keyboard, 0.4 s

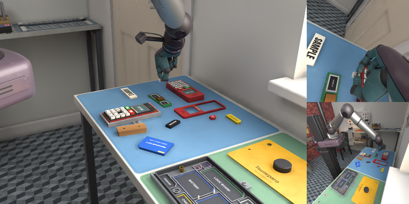R 28 404 1056, 0 100 0, -23 0 97, 2, tips 17 34 106, 18 57 108, 7 45 63, -10 42 56, -22 41 51. Base. Camera 450, 0 41 91, 100 0 0

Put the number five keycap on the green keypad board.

> a50 r4 s75 e33 x2
